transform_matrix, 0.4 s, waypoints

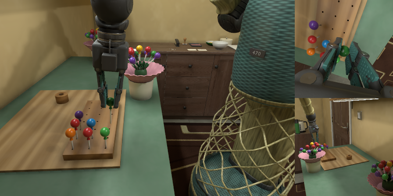R 773 -38 147, 7 -5 -100, -89 44 -9, 19. Camera 917 392 380, -46 -76 -46, -86 51 2
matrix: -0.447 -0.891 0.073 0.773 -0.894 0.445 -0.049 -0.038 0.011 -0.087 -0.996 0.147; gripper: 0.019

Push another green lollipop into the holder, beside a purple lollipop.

matrix: -0.367 -0.920 -0.138 0.656 -0.796 0.387 -0.465 -0.122 0.481 -0.061 -0.875 0.211; gripper: 0.012
